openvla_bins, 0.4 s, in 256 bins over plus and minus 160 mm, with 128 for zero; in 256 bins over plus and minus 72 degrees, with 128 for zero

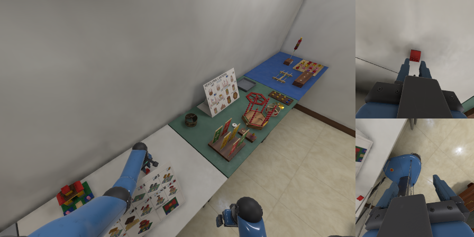R 221 438 649, 0 68 73, 100 2 -2, 94. L -201 315 985, 0 68 73, 61 -58 54, 28. Base. Camera 996, 0 -68 -73

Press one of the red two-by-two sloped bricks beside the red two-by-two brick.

128 130 131 128 128 128 255 128 130 131 128 128 128 77 128 128 128
